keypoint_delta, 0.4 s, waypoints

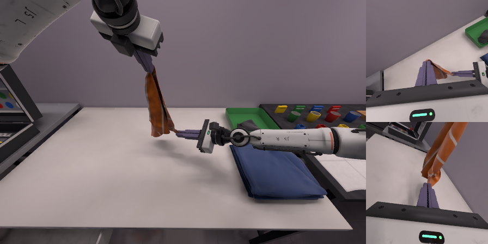R -16 404 396, -82 38 44, 34 -30 89, 2. L -111 119 416, 0 72 70, 94 24 -25, 1. Base. Head 0 40. Camera 1377, 0 64 77, 100 0 0

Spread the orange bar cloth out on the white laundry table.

R505477507509511508505513499 L487492508500500501510500501 B500500500
